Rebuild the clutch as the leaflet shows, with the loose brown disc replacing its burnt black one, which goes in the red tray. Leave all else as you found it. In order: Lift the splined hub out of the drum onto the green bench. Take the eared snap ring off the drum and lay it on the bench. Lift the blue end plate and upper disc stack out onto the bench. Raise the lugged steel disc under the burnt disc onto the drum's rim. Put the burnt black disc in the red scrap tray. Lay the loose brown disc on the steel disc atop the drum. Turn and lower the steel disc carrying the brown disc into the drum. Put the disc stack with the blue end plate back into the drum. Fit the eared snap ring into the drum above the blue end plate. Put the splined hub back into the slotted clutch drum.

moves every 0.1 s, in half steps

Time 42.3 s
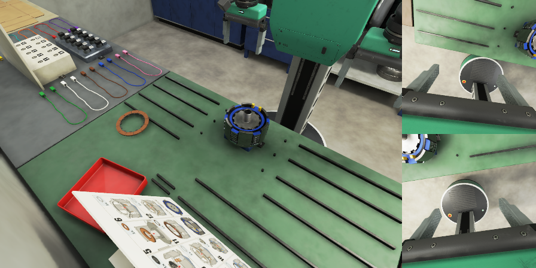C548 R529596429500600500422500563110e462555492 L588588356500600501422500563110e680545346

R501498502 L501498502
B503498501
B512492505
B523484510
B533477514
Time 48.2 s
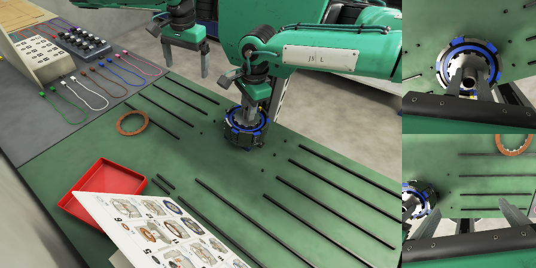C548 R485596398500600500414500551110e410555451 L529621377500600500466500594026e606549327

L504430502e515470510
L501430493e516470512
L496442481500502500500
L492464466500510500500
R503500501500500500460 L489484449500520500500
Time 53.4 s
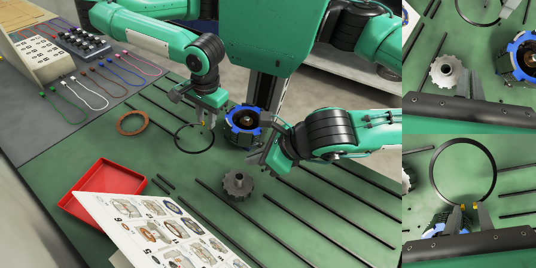C548 R498624367500600500424500565030e424563424 L525625339448579533550497586002e645580330

R495594499 L519518521509512525500
R499584503 L525526523508510518500
R502558503 L522528522507508512500
R502534503 L513524515503506510500
R499514503 L507512508501502506500
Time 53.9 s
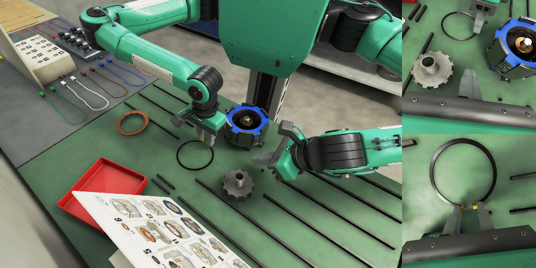C548 R497641367500600500424500565030e424574423 L530632344440568541557500582000e655588335

L502502503
L499500503
hold
R499504503
hold
R499498503
hold
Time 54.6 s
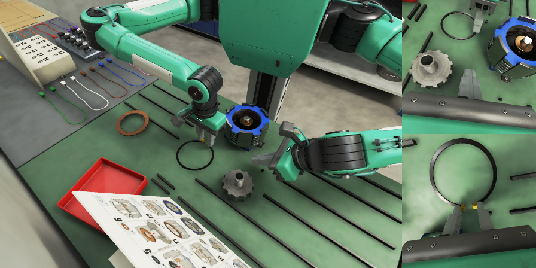C548 R497641367500600500424500565030e424574423 L530632344439568541556500583000e655589335

hold
hold
R499498503500500500514 L500494504501496495500
R499496503 L500490509500490488500
R499486503 L501484513502480478500
R501468506 L504478519504472470500
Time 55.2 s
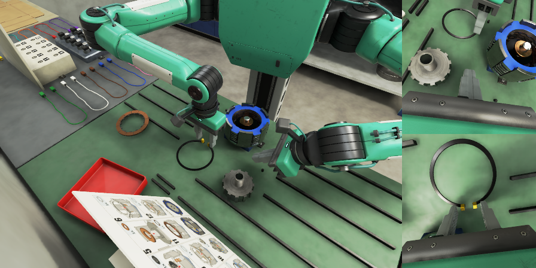C548 R497639367500600500424500565044e424573423 L531630345443573537549494587000e654586334

R508434514 L507472521504466463500
R516408523500502500500 L509470525504460459500
R527410535497508499500 L509468527505458456500
R538426547494516497460 L509466527504458454500e444444479
R552444558488534491460 L509466527504460454500e442442480
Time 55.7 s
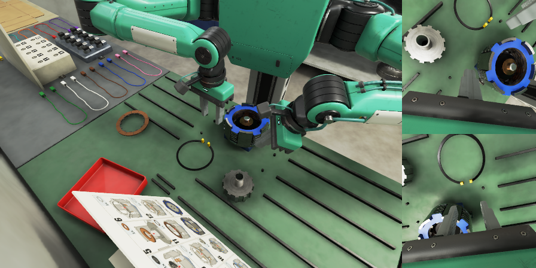C548 R504619375501600497428502570042e424562425 L533623351464591523509479597000e645573330

R562462568484550488460 L511466528505460456500e438446485
R567480577484552488480 L510470526505462460500
R567492577484546488500e514474492 L508472523503468466500
R553498560491532492500e516476488 L507480517502478476500
R532498537494520494500 L503488510501486486500
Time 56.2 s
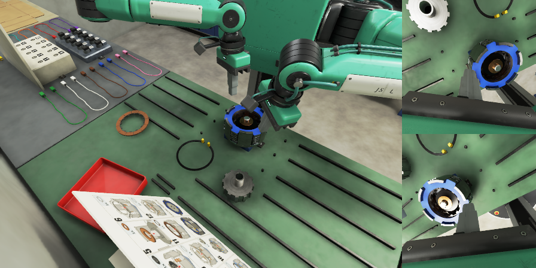C548 R520614393506598482463519591000e427554424 L536615357491598519471479593000e632561327

R514500517 L501494506
L499498503502498499500
hold
R501498502
R501500502 L500500504
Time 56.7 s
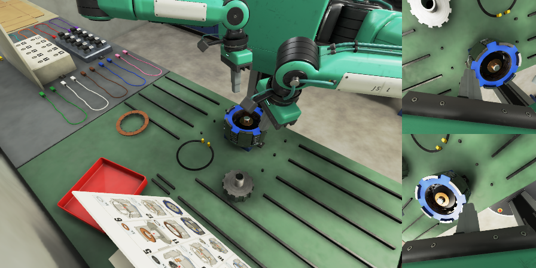C548 R522614395507598481467521592000e428553423 L536615357493598520467479592000e630560327

R501514502 L502516503
R499534503 L501534502500502500500
R499554503 L500554500
R498564501 L500566500e493528495
R499558503 L501558502e494520497
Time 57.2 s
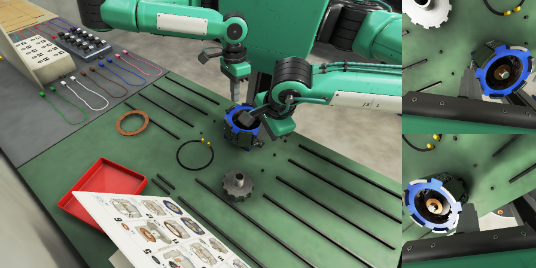C548 R522625395507598481467520592000e427560421 L536626357493598520468479592000e630566326

R501540502 L499542503
R503520498 L498520508
R503506494 L497506511
R504500491 L496498514
R504498491 L496498514
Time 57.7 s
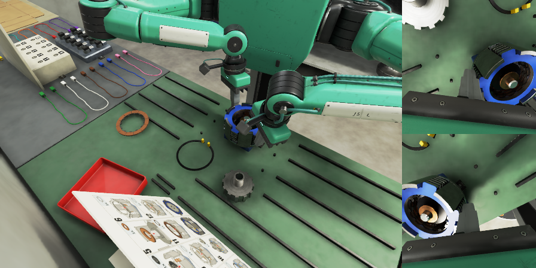C548 R523631393507598481467521592000e428564419 L535632359493598520468479592000e629568325

R504498491 L496498514
R504496491 L495496515
R504488491 L495488515500500500500
R504474491 L496474514
R502454492 L496456514
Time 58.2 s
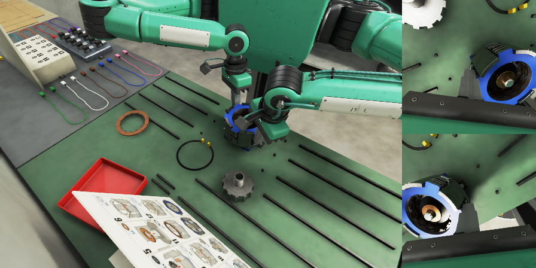C548 R523629392506598483467518593000e429563419 L535630360494598518468481593000e628566325

R504440491 L498442513
R507440484e500462509 L500440509504498502500
R509448472495496499500 L506448499504496502500
R515464450495490499500 L518466478504490502500
R521480428494484497500 L527484459505484501500
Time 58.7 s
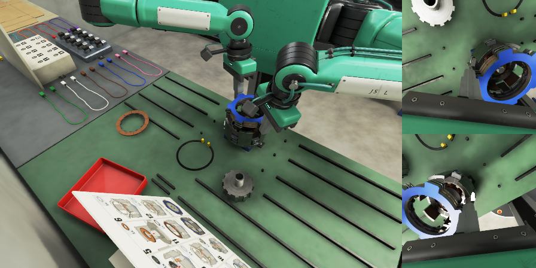C548 R524617388506598483464518591000e431555419 L537618356493598517464481591000e632562327

R525492407495480496500 L538494441505480501500e559508515
R530496395495478496500 L545498430504478502500e564510519
R534496391494476497500 L548498427504476502500e565512521
R535496388494474497500 L548500427504474502500
R533496389494474497500 L544500429502476503500
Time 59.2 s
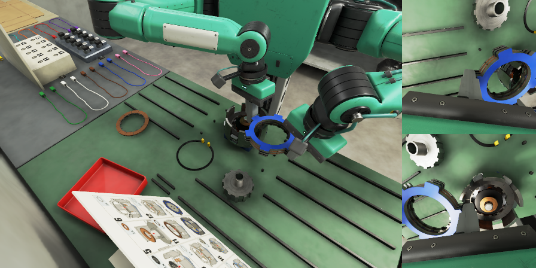C548 R531617362510598486445517582000e441560409 L551618333490598516445481581000e649565333

R534498391493476495500 L543500430502476503500
R535500392493476495500 L541502431502476503500
R536506397494476494500 L538508434502478503500
R534522409494480494500 L531524445502480503500e522512510
R530540428494484494500 L523544459502484503500e516514507
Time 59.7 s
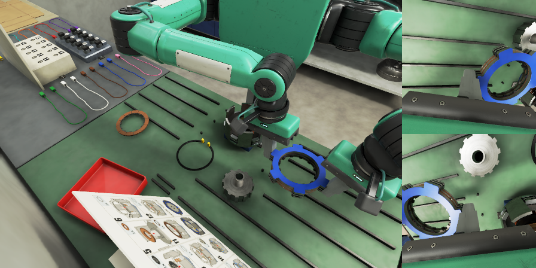C548 R538621336513598488429518568000e455567398 L564622312487598513429481568000e659568337

R523562452495490496500 L509564479502490503500e502522499
R516572472495494496500 L499576494e498524497
R514566488 L493568504
R511550496 L490552510
R512530498 L489532513503500505500
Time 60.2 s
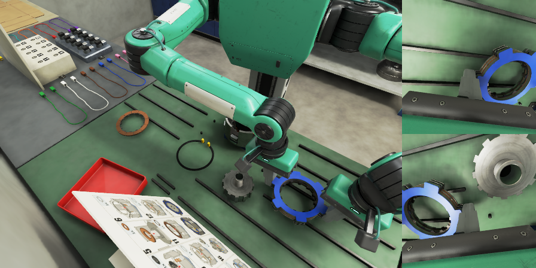C548 R539640329514598489426518564000e460578395 L567641307486598512426481564000e660574337

R512514498 L489518513
R511502496 L490506510
hold
hold
R505500501 L495498507
